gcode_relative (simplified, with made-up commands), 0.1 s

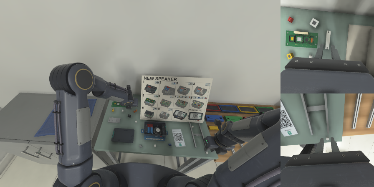R 268 -353 41, 0 0 -100, 0 -100 0, 23. L 546 105 26, 42 0 -91, 0 -100 0, 25. Base. Camera 52 4 694, 68 5 -73, 7 -100 0

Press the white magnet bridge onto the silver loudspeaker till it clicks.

T2 G91 G1 X4.7 Y0.1 Z1.9 A0.0 B3.2 C0.0 S24.7
